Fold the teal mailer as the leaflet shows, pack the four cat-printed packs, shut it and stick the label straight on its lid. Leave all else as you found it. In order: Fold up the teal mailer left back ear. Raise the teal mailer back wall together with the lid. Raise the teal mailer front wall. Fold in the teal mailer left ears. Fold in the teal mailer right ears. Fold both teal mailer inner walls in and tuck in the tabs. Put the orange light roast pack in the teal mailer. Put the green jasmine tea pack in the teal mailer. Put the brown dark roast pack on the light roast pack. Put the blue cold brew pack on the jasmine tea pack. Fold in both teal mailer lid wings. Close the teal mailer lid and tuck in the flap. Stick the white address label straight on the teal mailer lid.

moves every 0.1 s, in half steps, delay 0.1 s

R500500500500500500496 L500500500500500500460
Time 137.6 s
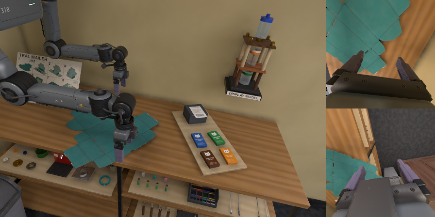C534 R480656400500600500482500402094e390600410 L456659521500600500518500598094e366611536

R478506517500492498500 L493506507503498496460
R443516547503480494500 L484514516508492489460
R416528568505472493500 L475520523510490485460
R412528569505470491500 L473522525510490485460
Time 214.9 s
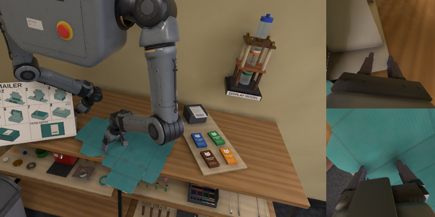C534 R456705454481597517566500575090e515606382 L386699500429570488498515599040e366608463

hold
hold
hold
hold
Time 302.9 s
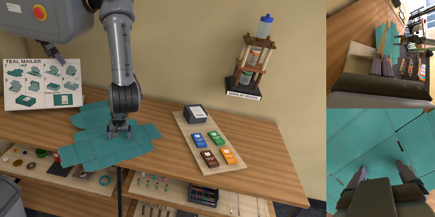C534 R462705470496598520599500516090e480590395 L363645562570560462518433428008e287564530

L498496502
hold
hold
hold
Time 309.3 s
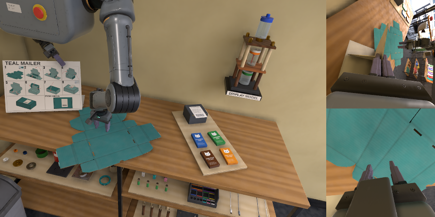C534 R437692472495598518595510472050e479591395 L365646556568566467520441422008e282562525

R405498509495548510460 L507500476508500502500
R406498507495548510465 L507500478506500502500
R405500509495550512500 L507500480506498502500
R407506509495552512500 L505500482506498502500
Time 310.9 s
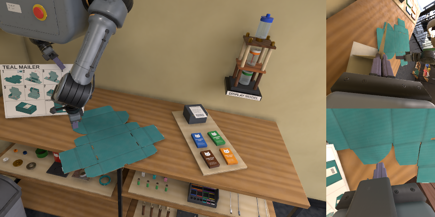C534 R402696475491598515551518416000e439592402 L368646547566571475522450416007e276558518

hold
hold
hold
R507508482
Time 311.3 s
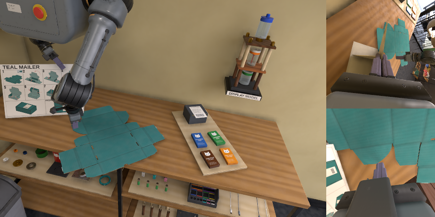C534 R402696475491598515551518416000e439592402 L368646547566571476522451416007e276558518

R512520465
R512534469e514502495
R505544486e509512511
R502536500
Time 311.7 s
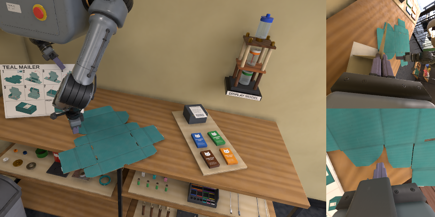C534 R404702469491598515551518416000e441592400 L368646547566571475522451416007e276558518

R500522500
R510510497
R524502495
R532502498500496500500 L500500504
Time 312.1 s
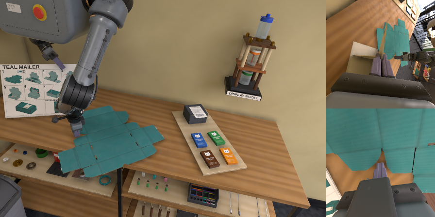C534 R406706469491598515551518416000e442593402 L368646547566571476522451416007e276558518

R530502502500492500500 L502502506500504500500
R526502503500490498500 L501502510502506500500
R526502501500486498500 L501502510502506500500
R528502501500486498500 L499504510502508500500
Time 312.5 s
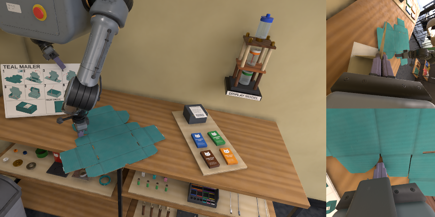C534 R410706470489598515556518419000e446594401 L368646548566571474521450416008e277559519

R532502502498486498500 L497506510504510500500
R534502502498482498500 L497508512502510500500
R536502500498480498500 L497510512502512500500
R538504502498480498500 L497512510502512502500
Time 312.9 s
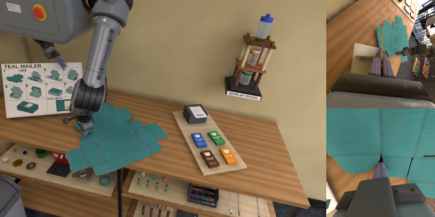C534 R416706472487598514567519428000e452595401 L369646551566570472517450415010e280561522

R540506504498480496500 L497512510502512502500
R538504508498480496500 L497514510502512502500
R535504514498480498500 L499516510504514502500
R533504518498480498500 L500516508504514502500
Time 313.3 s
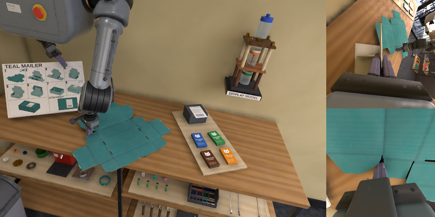C534 R421706475486598512576519438000e456596402 L369646554564570469513450415012e282562524

R531504522500480498500 L500516508502512502500
R529504524500482498500 L500516508502510500500
R527504523498482496500 L500516508502512500500
R525502523498484496500 L498516506502512500500
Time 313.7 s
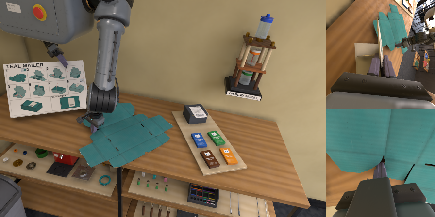C534 R425706480484598510584519449000e460599405 L369646556562570466509450414014e285563527

R523502523500486498500 L500516504502510500500
R519502519500486498500 L500514502502510500500
R517502517500488498500 L500514500502510500500
hold
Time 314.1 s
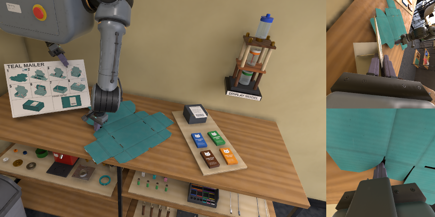C534 R428706484484598508589518457000e462601409 L369646558561571464506450414015e287564530

L498514496
hold
hold
hold
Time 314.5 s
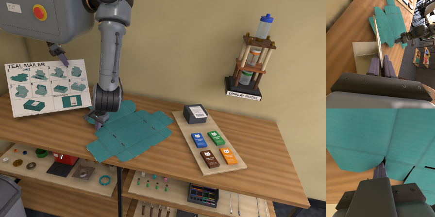C534 R429706486484598508589518459000e463602410 L370646559560571463506450414015e288564531

hold
hold
hold
hold
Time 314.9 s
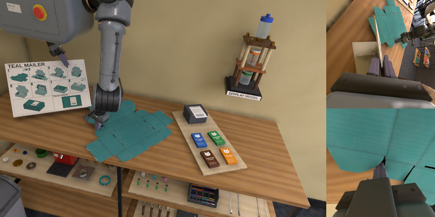C534 R429706486483598508589519459000e463602410 L370646559560571463506450413015e288564531

hold
hold
hold
hold
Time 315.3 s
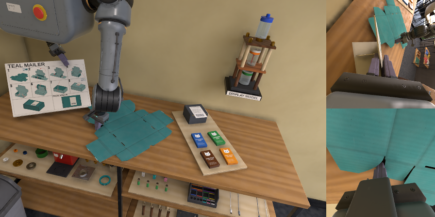C534 R429706486483598509589519459000e463602410 L369646559560571463506450413015e288564531

hold
hold
hold
hold
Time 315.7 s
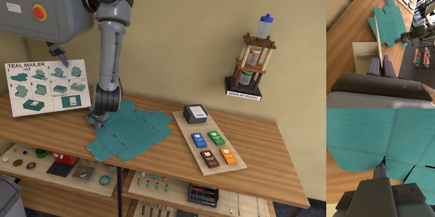C534 R429706486483598509589519459000e463602410 L369646559560571463506450413015e288564531

hold
hold
hold
hold
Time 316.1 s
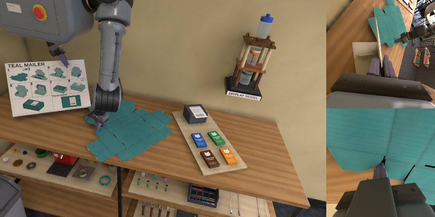C534 R429706486483598509589519459000e463602410 L369646559560571463506450413014e288564531

hold
hold
hold
hold
